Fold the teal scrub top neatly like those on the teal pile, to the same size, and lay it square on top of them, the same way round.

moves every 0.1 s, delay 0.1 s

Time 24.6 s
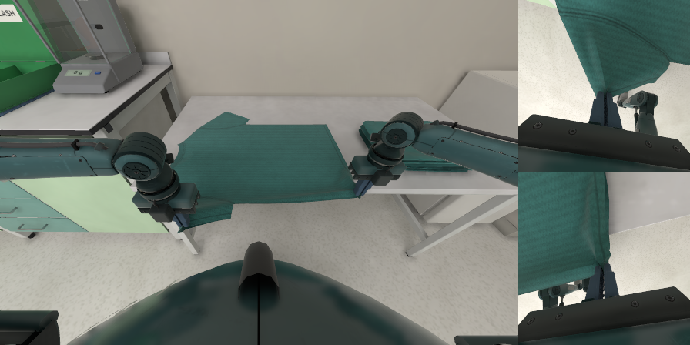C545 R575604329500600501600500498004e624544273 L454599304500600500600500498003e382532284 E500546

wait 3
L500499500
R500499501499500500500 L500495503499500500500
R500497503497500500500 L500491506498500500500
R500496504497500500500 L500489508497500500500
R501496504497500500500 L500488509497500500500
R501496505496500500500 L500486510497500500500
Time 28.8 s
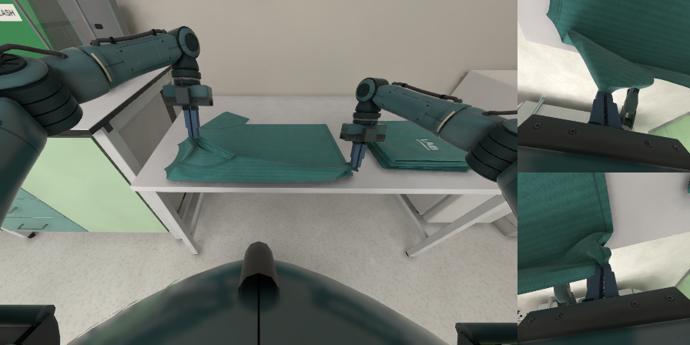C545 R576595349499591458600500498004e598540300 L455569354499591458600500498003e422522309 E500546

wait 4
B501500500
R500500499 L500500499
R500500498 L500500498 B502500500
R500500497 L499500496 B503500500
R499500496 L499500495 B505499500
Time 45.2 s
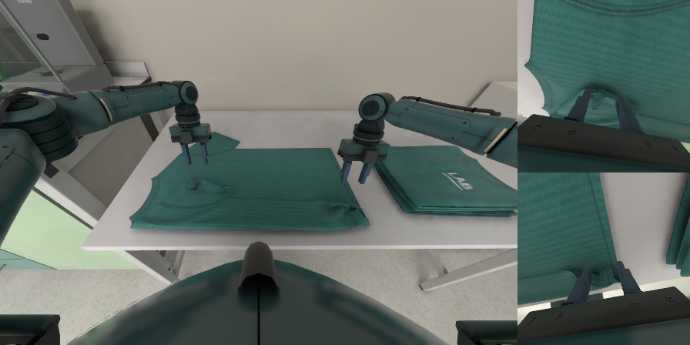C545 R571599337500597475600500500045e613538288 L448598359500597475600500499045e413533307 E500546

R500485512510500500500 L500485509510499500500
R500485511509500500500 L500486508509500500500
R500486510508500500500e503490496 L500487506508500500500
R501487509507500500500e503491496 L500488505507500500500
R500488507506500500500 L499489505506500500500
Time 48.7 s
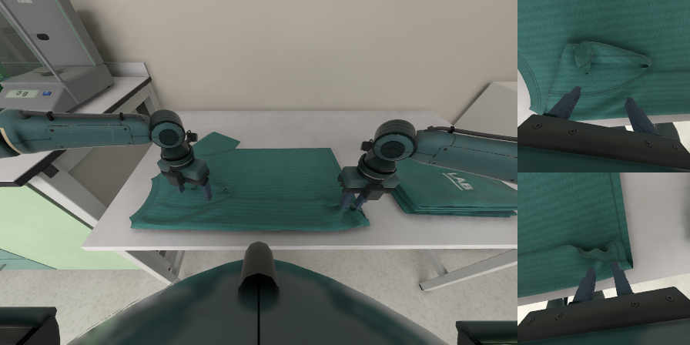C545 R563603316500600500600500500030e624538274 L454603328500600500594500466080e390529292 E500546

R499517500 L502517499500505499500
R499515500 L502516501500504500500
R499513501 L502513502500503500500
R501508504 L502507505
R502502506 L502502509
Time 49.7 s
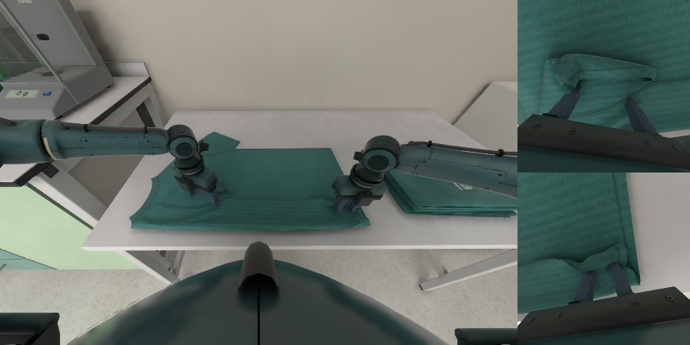C545 R563612320500600500600500500030e622542276 L456612333500600500591500458080e395533297 E500546

R504500511 L505500516
R504500512 L505500516
R504500512 L505500517
R504500512 L506501517
R504500512 L505501517
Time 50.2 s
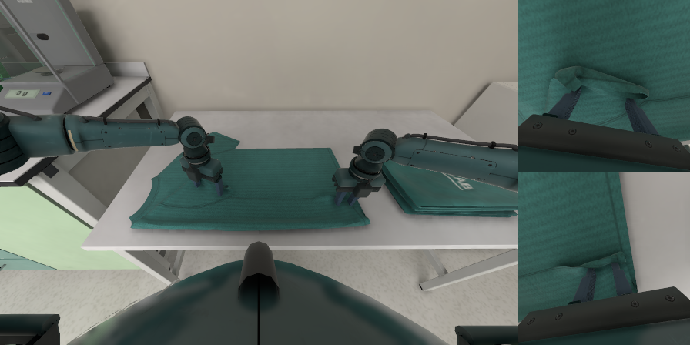C545 R565612327500600500600500500030e621541278 L459612342500600500591500458080e400534301 E500546

R503500512 L505500517
R503500512 L505500516
R504500511 L505500515499500500500
R504500510 L505500514
R503500509 L504500513
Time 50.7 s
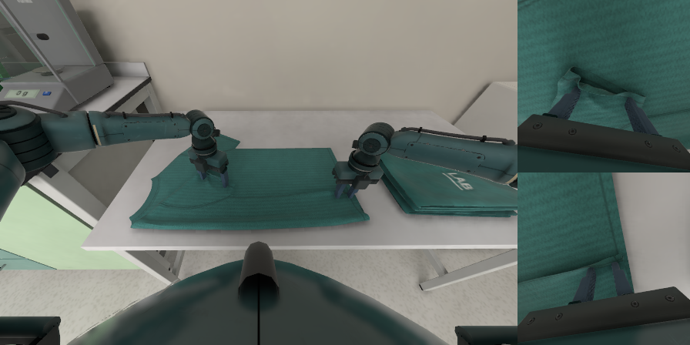C545 R567612333500600500600500500030e619541281 L462612351500600500591500458080e407536304 E500546

R502500509 L503500512
R502501507 L503501510
R502500507 L503500509
R502498509 L502498509500499500500e506497503
R502494512 L501495510500497500500
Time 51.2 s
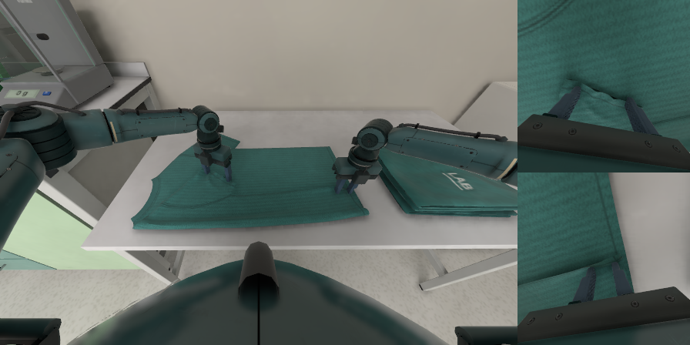C545 R569612338500600500600500500030e617542283 L464612358500600499591500458080e413537307 E500546

R502490516 L499491512500496500500
R501486519 L499486514500495500500
R501482519 L497482514500494500500
R501478519 L495478513500494500500
R501474518 L494475513501495500500
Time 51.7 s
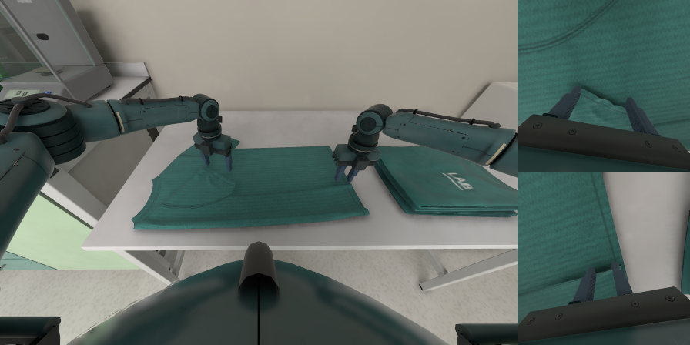C545 R570606347500600500600500500030e614540287 L464606364500600499594500465080e416535308 E500546

R500473516e492487509 L494474512500496500500
R501475513 L494475509500496500500
R500480510 L495480507500496500500
R500489505 L496489504
R500496502
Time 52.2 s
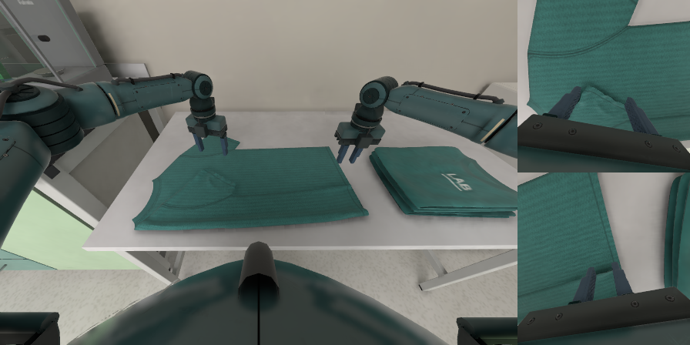C545 R570594355500600500600500500030e610535291 L460594370500600500596500474080e417531309 E500546

hold
hold
R497500494500500500540 L499500489500499500525
R494500488500500500540 L499499478
R493499484500499500540 L498498472501498500500e477491489
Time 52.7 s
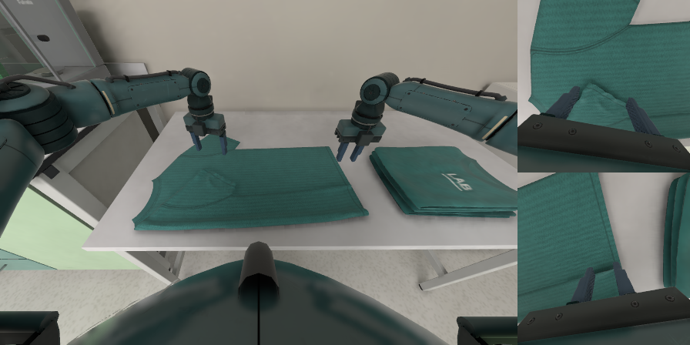C545 R569592353500600500600500500038e610535291 L460593367500600499597500475089e416530308 E500546

R492500483500499500540e506498494 L498499470501497500500
R491501481500499500540 L499500467500497500500
R490501480500499500540 L499501465499497500500
R491504480500499500535 L498503465499497500500
R491505481 L498503465500497500500
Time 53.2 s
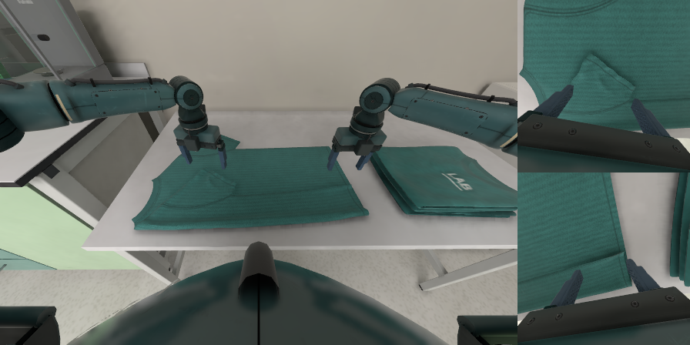C545 R564592343500600500600500501083e614534287 L459593349500600500598500480105e403526302 E500546

R491506481 L498505465500496500500
R491507481499499500500 L499507467500496500500
R492510482 L499510469499496500500
R493511484500499500500 L498511472499496500500e491500492
R494512486e502502497 L499512475500496500500
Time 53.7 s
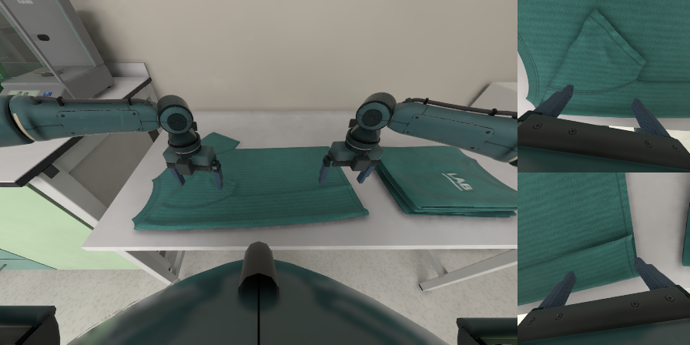C545 R560597333500600500600500503105e616536284 L458597331500600500599500487105e394527295 E500546

R495514487500499500500 L499513478500497500500
R495514490 L499514481500497500500
R496515491499499501500 L500515485500496500500
R497516493 L500516488499496500500
R498516494500499500500 L500516491499497500500
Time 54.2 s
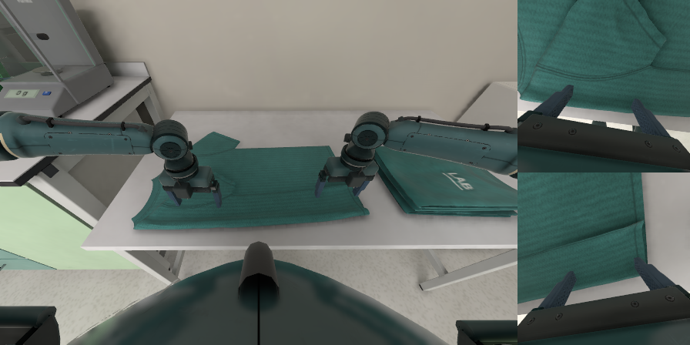C545 R557604327500600500600500505105e617538283 L458604320500600500600500494105e390528292 E500546

R499516496 L500515493500497500500
R499514497500499500500 L500514494
R500513498500499500500 L499513497500498500500
R500511498 L500511498500498500500
R500506498 L500506497
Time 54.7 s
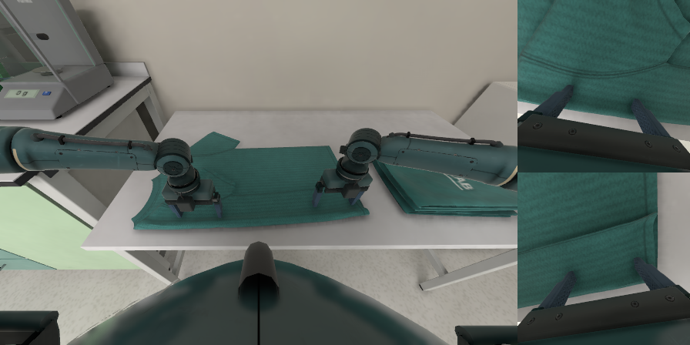C545 R556612325500600500600500506105e617541283 L457612317500600500600500499105e390532293 E500546

R500502496 L500502496
R500500493 L500500495
R500500492 L500500494
R500500491 L500500493
R500500491 L500500492
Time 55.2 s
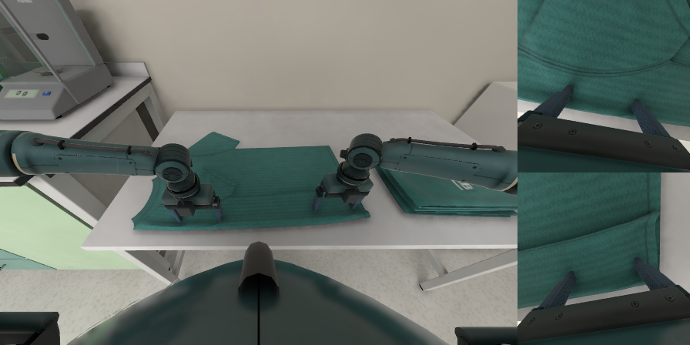C545 R556613322500600500600500506105e618542282 L458613315500600500600500500105e390533292 E500546

R500500491 L500500492
R500500491 L500500492
R500501491 L500501493
R500501492 L500501493
R500500493 L500500494e501497500
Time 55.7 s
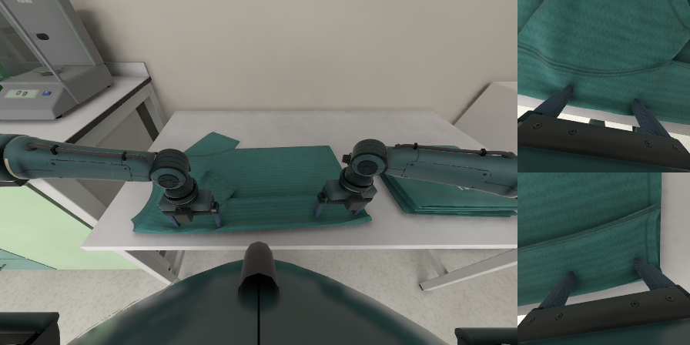C545 R556613317500600500600500506105e620542280 L458613310500600500600500499105e389533291 E500546

R500500494 L500500496
L500500498
R500500499 L500500499
hold
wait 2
R500500498 L500500498
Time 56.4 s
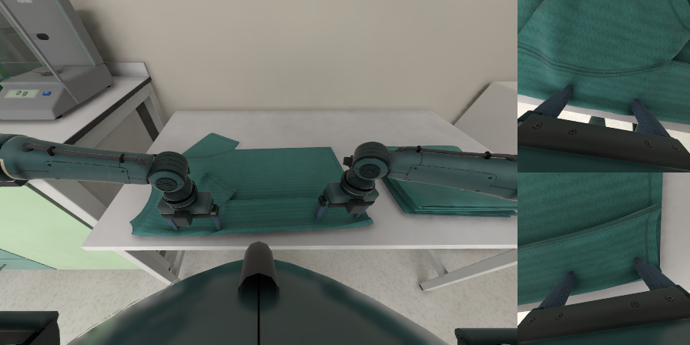C545 R556613315500600500600500506105e620542279 L457613309500600500600500500105e388533291 E500546

R500500496500501500500 L500500497
R500500494500502500500 L500500496
R500500493500503500500 L500500496
R500501492500503500500 L500500495
R500501491500503500500 L500500494
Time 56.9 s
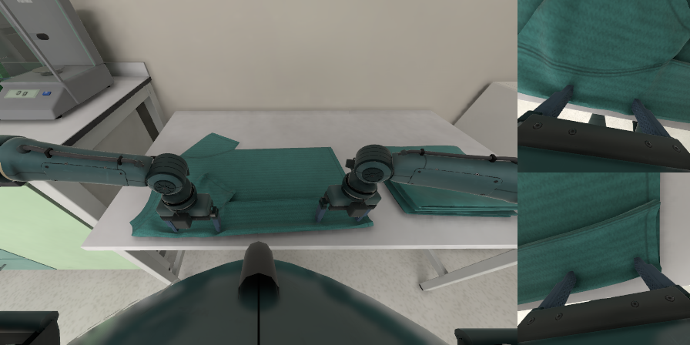C545 R556613312500600500600500502105e621543277 L458613307500600500600500500105e388533291 E500546

R500500490500504500500e502496497 L500500494
R500500491500503500500e502497497 L499500495
R500500492500503500500 L499501495
R500500492500503500500 L500501495
R500500494500502500500 L501500495
